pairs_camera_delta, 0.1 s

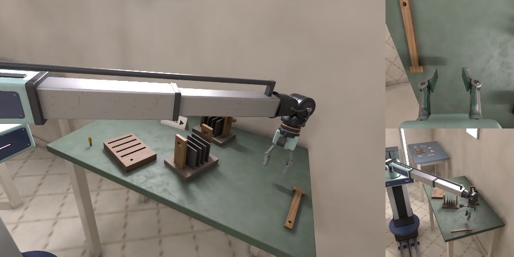R 298 136 750, -20 92 33, -83 -34 44, 55. Base. Camera 1370, 9 -86 -50

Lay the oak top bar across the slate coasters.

position x=+0 y=+0 z=+0 rotation rx=+0.0 ry=+0.0 rz=+0.0 | base forward=+4 left=+0 turn_left=+0.0
